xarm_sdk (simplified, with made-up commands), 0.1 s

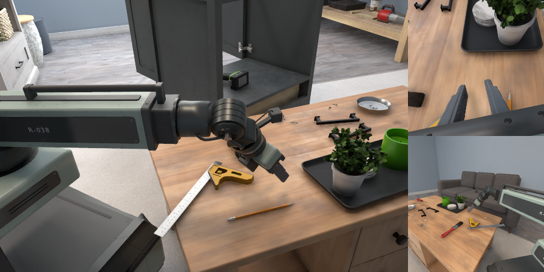R 367 -567 484, 54 -27 -80, -45 -89 0, 34. Camera -276 -731 994, 74 42 -52, 47 -88 -5
arm.set_servo_cartesian([366.5, -566.9, 484.0, -179.9, -36.7, -26.6])
arm.set_gripper_position(260)

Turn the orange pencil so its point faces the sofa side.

arm.set_servo_cartesian([348.3, -591.4, 486.3, -180.3, -37.4, -35.4])
